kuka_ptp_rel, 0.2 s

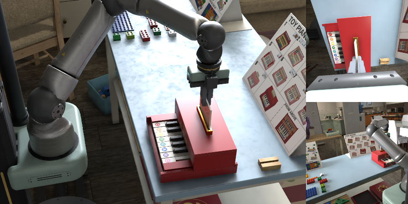R joints -39 49 -92 96 49 88 35, 505 -141 184, 0 0 -100, 100 -4 0, 4. Torso joints 356. Base. Camera 122 -1170 1059, 17 76 -63, 98 -22 -1

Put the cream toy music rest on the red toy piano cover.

PTP_REL {A1 -0.17, A2 0.21, A3 0.33, A4 0.92, A5 0.27, A6 -0.84, A7 -0.32}
GRIP(0.0)
